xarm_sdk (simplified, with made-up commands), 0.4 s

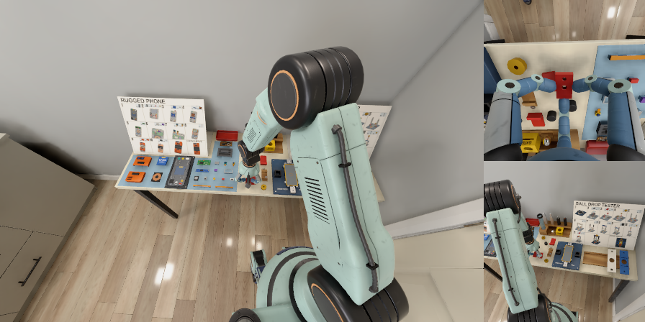R 397 130 36, 1 0 -100, 66 75 0, 25, tips 0 -22 132, 18 11 132, -16 9 132. Base. Camera 42 202 744, 54 -6 -84, -11 -99 0
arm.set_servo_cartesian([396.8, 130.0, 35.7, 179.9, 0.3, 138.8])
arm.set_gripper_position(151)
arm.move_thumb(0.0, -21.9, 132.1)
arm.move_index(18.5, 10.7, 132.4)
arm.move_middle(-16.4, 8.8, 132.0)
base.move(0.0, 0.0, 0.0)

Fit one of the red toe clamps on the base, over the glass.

arm.set_servo_cartesian([363.8, 25.3, 65.1, 180.2, -0.1, 139.7])
arm.set_gripper_position(60)
arm.move_thumb(0.0, -19.4, 130.6)
arm.move_index(15.5, 6.7, 130.4)
arm.move_middle(-14.4, 7.8, 131.0)
base.move(0.0, 0.1, 0.0)
